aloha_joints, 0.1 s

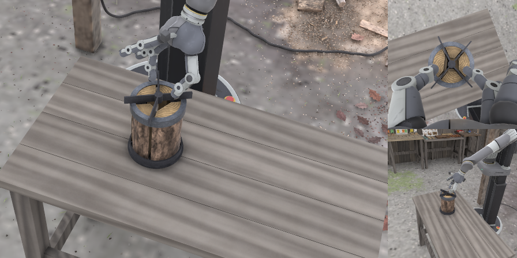R joints -95 50 -63 115 40 31 96, 531 326 247, 47 -7 -88, -11 -99 2, 57, tips 0 -45 175, 30 125 157, 0 36 178, -30 116 164. Torso joints 862. Camera 1458 968 1369, -57 -33 -75, -58 81 8
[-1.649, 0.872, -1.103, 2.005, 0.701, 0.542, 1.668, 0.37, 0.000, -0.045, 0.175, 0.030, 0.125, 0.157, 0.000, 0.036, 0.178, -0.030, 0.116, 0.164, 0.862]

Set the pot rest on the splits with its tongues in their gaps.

[-1.722, 0.850, -1.213, 1.998, 0.627, 0.647, 1.663, 0.33, 0.000, -0.038, 0.175, 0.030, 0.124, 0.157, 0.000, 0.036, 0.178, -0.030, 0.122, 0.160, 0.863]
